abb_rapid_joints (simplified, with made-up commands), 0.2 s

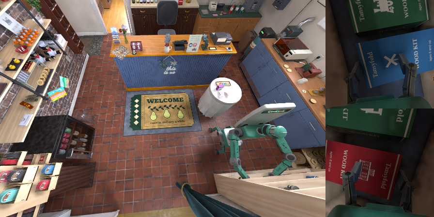R joints 84 18 59 66 -14 39 41, 802 -147 163, 96 18 -21, 22 -2 98, 85. L joints 86 17 55 64 -30 32 56, 797 123 162, 92 -35 -19, -20 2 -98, 85. Torso joints 37. Base. Camera 291 -1349 1932, -43 6 -90, 8 100 3
T_ROB_R: MoveAbsJ [84.3,17.7,58.8,65.6,-13.5,38.9,40.7], v10, fine, tool0;
T_ROB_R: g_MoveTo 84.6;
T_ROB_L: MoveAbsJ [85.6,17.2,54.5,64.1,-29.9,31.8,55.6], v10, fine, tool0;
T_ROB_L: g_MoveTo 84.7;
Set_torso [36.8];
Set_base [0.0,0.0,0.0];

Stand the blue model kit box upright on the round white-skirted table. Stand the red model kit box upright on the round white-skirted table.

T_ROB_R: MoveAbsJ [84.0,17.5,58.8,65.2,-13.7,38.7,40.8], v20, fine, tool0;
T_ROB_R: g_MoveTo 84.0;
T_ROB_L: MoveAbsJ [85.4,17.1,54.5,63.9,-29.8,31.6,55.7], v20, fine, tool0;
T_ROB_L: g_MoveTo 84.1;
Set_base [-0.1,0.1,0.0];
